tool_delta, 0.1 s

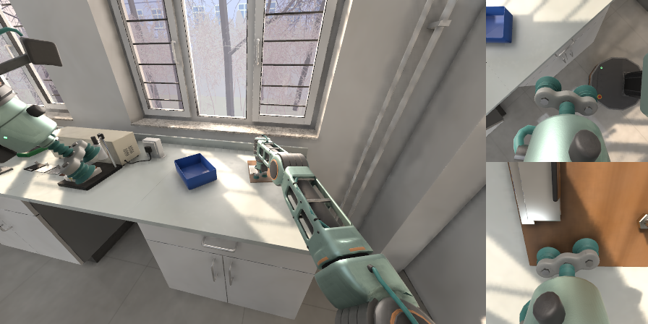R 95 539 733, 0 100 -1, 95 1 31, 0. L -241 138 222, 34 87 36, 41 20 -89, 40. Camera 555, 0 52 85, 100 0 0

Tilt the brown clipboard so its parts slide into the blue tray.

R500500514500500500500 L500500500
